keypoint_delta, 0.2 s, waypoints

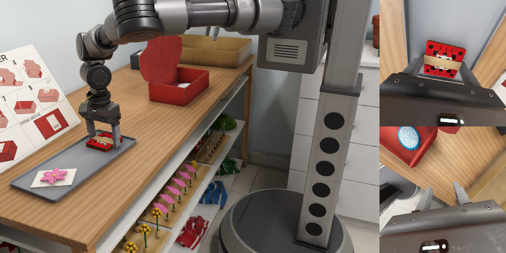R 90 320 1574, -18 98 9, -49 -17 86, 50. L -266 505 945, 1 100 0, -89 1 46, 83. Base. Camera 1283, 0 44 90, 100 1 0

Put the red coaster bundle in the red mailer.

L501491500511500494489501506 B500500500
